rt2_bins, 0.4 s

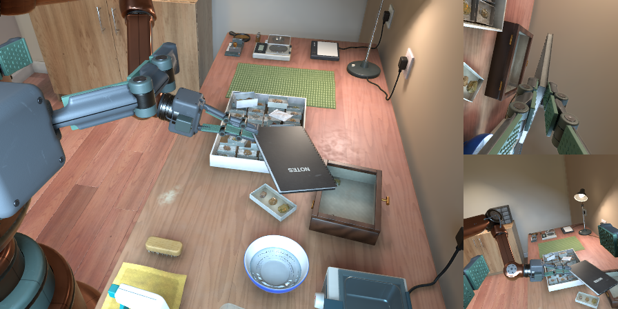R 484 -169 1226, 19 98 -7, 98 -19 8, 138. L 630 240 849, 97 -9 -24, 23 -6 97, 11. Camera 624 -491 1379, -4 77 -64, 100 5 1

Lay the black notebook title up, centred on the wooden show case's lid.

0 128 128 128 128 128 128 0 194 120 120 133 138 146 255
